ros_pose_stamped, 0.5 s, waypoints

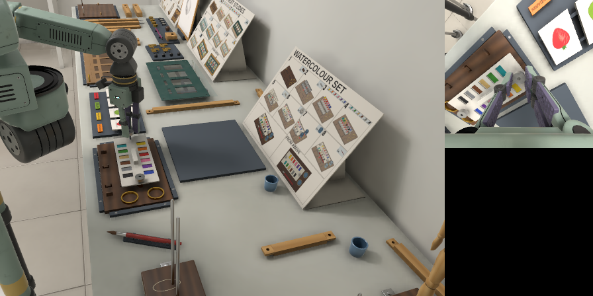R 476 166 68, 0 0 -100, 79 61 0, 23. Base. Camera 153 -719 667, 49 65 -58, 83 -56 7
pose: {position: {x: 0.4758, y: 0.1655, z: 0.0677}, orientation: {x: -0.443, y: -0.897, z: 0.000, w: 0.002}}
gripper: {position: 0.0233}
base: {forward: 0.0000, left: 0.0000, turn_left: 0.000}

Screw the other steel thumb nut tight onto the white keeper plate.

pose: {position: {x: 0.4754, y: 0.1656, z: 0.0557}, orientation: {x: -0.443, y: -0.897, z: -0.001, w: 0.002}}
gripper: {position: 0.0156}
base: {forward: -0.0001, left: 0.0000, turn_left: 0.000}
